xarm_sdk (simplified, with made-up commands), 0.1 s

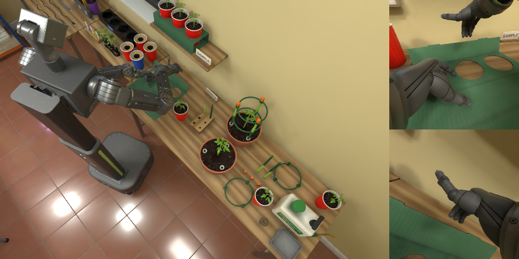R 610 -247 829, 33 3 -94, 86 -41 29, 0, tips 87 54 53, 17 33 94, 4 33 92, -9 33 90, -23 62 91. L 489 -127 772, -15 -61 -78, -97 26 -1, 42, tips 18 0 106, 17 -73 107, 5 -37 61, -8 -34 54, -18 -33 49. Base. Camera -323 -782 2091, 41 16 -90, 42 -91 3
right.set_servo_cartesian([610.4, -246.9, 828.9, 162.8, -9.3, 67.5])
right.set_gripper_position(0)
right.move_thumb(87.0, 54.5, 52.7)
right.move_index(16.8, 32.5, 94.4)
right.move_middle(4.5, 33.5, 92.1)
right.move_ring(-8.8, 33.4, 89.5)
right.move_little(-23.0, 61.9, 91.3)
left.set_servo_cartesian([489.4, -127.1, 771.7, -179.0, -38.6, -105.5])
left.set_gripper_position(447)
left.move_thumb(18.4, -0.2, 105.5)
left.move_index(16.5, -73.4, 106.5)
left.move_middle(5.4, -36.9, 61.4)
left.move_ring(-8.0, -34.4, 54.4)
left.move_little(-17.8, -33.4, 48.7)
base.move(0.0, 0.0, 0.0)

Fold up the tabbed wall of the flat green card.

right.set_servo_cartesian([606.3, -247.4, 835.8, 163.5, -7.8, 69.7])
right.set_gripper_position(59)
right.move_thumb(69.3, 28.6, 85.4)
right.move_index(17.2, 57.1, 104.7)
right.move_middle(3.3, 59.0, 105.0)
right.move_ring(-10.9, 61.1, 102.3)
right.move_little(-23.0, 62.8, 91.3)
left.set_servo_cartesian([488.9, -124.9, 771.4, -180.4, -38.2, -106.1])
left.set_gripper_position(539)
left.move_thumb(12.4, 4.3, 104.5)
left.move_index(13.5, -82.9, 105.5)
left.move_middle(5.4, -36.9, 61.1)
left.move_ring(-8.1, -34.4, 54.1)
left.move_little(-17.8, -32.5, 49.6)
base.move(0.1, -0.1, 0.0)
